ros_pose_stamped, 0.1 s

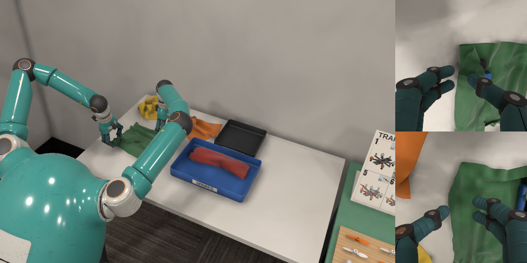R 636 -97 50, 0 0 -100, -100 4 0, 31, tips 0 -25 145, 12 23 146, -12 24 147. L 479 67 49, 25 -7 -97, 95 -15 26, 17, tips 0 18 145, 12 -17 147, -12 -17 146. Base. Camera -546 -745 1163, 71 29 -64, 42 -91 5
right_pose: {position: {x: 0.6363, y: -0.0971, z: 0.0497}, orientation: {x: 0.693, y: -0.721, z: 0.003, w: 0.000}}
right_gripper: {position: 0.0313}
right_thumb: {thumb_x: 0.0000, thumb_y: -0.0249, thumb_z: 0.1451}
right_index: {index_x: 0.0115, index_y: 0.0235, index_z: 0.1463}
right_middle: {middle_x: -0.0115, middle_y: 0.0236, middle_z: 0.1465}
left_pose: {position: {x: 0.4790, y: 0.0666, z: 0.0489}, orientation: {x: 0.756, y: 0.641, z: 0.072, w: 0.110}}
left_gripper: {position: 0.0175}
left_thumb: {thumb_x: 0.0000, thumb_y: 0.0177, thumb_z: 0.1454}
left_index: {index_x: 0.0115, index_y: -0.0170, index_z: 0.1467}
left_middle: {middle_x: -0.0115, middle_y: -0.0168, middle_z: 0.1463}
base: {forward: 0.0000, left: 0.0000, turn_left: 0.000}

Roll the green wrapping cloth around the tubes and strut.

right_pose: {position: {x: 0.6363, y: -0.0971, z: 0.0496}, orientation: {x: 0.693, y: -0.721, z: 0.003, w: 0.000}}
right_gripper: {position: 0.0318}
right_thumb: {thumb_x: 0.0000, thumb_y: -0.0250, thumb_z: 0.1451}
right_index: {index_x: 0.0115, index_y: 0.0236, index_z: 0.1463}
right_middle: {middle_x: -0.0115, middle_y: 0.0244, middle_z: 0.1464}
left_pose: {position: {x: 0.4845, y: 0.0649, z: 0.0428}, orientation: {x: 0.757, y: 0.641, z: 0.071, w: 0.106}}
left_thumb: {thumb_x: 0.0000, thumb_y: 0.0180, thumb_z: 0.1455}
left_index: {index_x: 0.0115, index_y: -0.0163, index_z: 0.1462}
left_middle: {middle_x: -0.0115, middle_y: -0.0167, middle_z: 0.1463}
base: {forward: 0.0000, left: -0.0002, turn_left: 0.000}
